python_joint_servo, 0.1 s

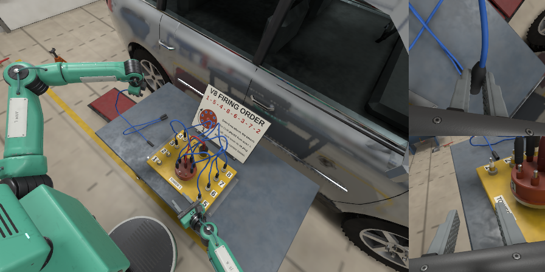R joints 86 66 -117 132 -18 11 -94, 413 -101 147, 13 93 -34, 98 -17 -8, 46. L joints 123 49 -124 90 -88 89 157, 648 420 288, 10 33 -94, 83 49 26, 15. Torso joints 699. Base. Camera 305 -279 1023, 43 30 -85, 64 -76 6
right.servo_j([1.505, 1.159, -2.039, 2.296, -0.307, 0.198, -1.647])
right.gripper.move(0.046)
left.servo_j([2.153, 0.854, -2.156, 1.577, -1.538, 1.557, 2.745])
left.gripper.move(0.015)
torso.move(0.699)
base.move(0.000, 0.000, 0.000)

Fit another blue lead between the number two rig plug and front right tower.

right.servo_j([1.590, 1.060, -2.117, 2.332, -0.295, 0.057, -1.564])
left.servo_j([2.225, 0.810, -2.173, 1.536, -1.588, 1.688, 2.710])
left.gripper.move(0.000)
